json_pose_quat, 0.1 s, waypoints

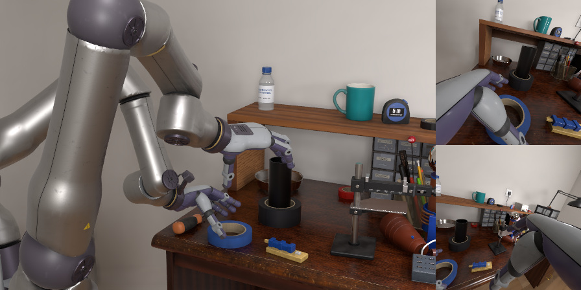R 458 -180 258, 46 26 -85, 87 -33 37, 106, tips 16 -12 136, 28 115 137, 5 116 138, -18 116 134. L 559 22 49, 51 -53 -67, -78 -62 -10, 106, tips 19 25 131, 30 -125 133, 6 -130 136, -19 -129 130. Camera -296 -995 617, 61 75 -27, 78 -63 0
{"right": {"position": [0.458, -0.180, 0.258], "rotation": [0.036, 0.768, 0.579, 0.272], "gripper": 0.106, "thumb": [0.016, -0.012, 0.136], "index": [0.028, 0.115, 0.137], "middle": [0.005, 0.116, 0.138], "ring": [-0.018, 0.116, 0.134]}, "left": {"position": [0.559, 0.022, 0.049], "rotation": [0.132, 0.815, -0.416, 0.382], "gripper": 0.106, "thumb": [0.019, 0.025, 0.131], "index": [0.030, -0.125, 0.133], "middle": [0.006, -0.130, 0.136], "ring": [-0.019, -0.129, 0.130]}}

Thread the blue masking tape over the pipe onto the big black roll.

{"right": {"rotation": [0.035, 0.768, 0.579, 0.272]}, "left": {"position": [0.567, 0.013, 0.027], "rotation": [0.129, 0.815, -0.414, 0.384], "thumb": [0.019, 0.026, 0.130], "index": [0.029, -0.125, 0.133], "middle": [0.005, -0.131, 0.136], "ring": [-0.019, -0.130, 0.129]}}
